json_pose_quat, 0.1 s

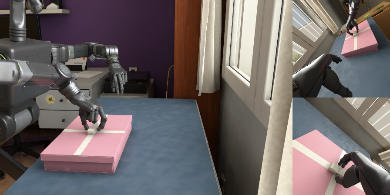R 433 -154 98, 1 0 -100, 99 11 1, 33, tips 15 25 124, 24 72 125, 7 72 125, -10 42 58, -22 41 52. L 413 194 144, 10 -14 -98, -56 81 -18, 96, tips 15 11 123, 24 -103 125, 6 -105 125, -10 -40 66, -22 -39 59. Base. Camera 820 -1009 469, -20 94 -28, 98 21 -1
{"right": {"position": [0.433, -0.154, 0.098], "rotation": [0.002, 0.668, 0.744, 0.004], "gripper": 0.033, "thumb": [0.015, 0.025, 0.124], "index": [0.024, 0.072, 0.125], "middle": [0.007, 0.072, 0.125], "ring": [-0.010, 0.042, 0.058], "little": [-0.022, 0.041, 0.052]}, "left": {"position": [0.413, 0.194, 0.144], "rotation": [0.027, -0.297, 0.951, -0.084], "gripper": 0.096, "thumb": [0.015, 0.011, 0.123], "index": [0.024, -0.103, 0.125], "middle": [0.006, -0.105, 0.125], "ring": [-0.010, -0.040, 0.066], "little": [-0.022, -0.039, 0.059]}, "base": [0.000, 0.000, 0.000]}

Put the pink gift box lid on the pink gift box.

{"right": {"position": [0.433, -0.154, 0.112], "gripper": 0.063, "thumb": [0.015, 0.007, 0.124], "index": [0.024, 0.089, 0.125], "middle": [0.007, 0.089, 0.125], "ring": [-0.010, 0.041, 0.063], "little": [-0.022, 0.040, 0.057]}, "left": {"position": [0.412, 0.195, 0.144], "thumb": [0.015, 0.012, 0.123], "index": [0.024, -0.106, 0.124], "middle": [0.006, -0.106, 0.125], "little": [-0.021, -0.039, 0.060]}}
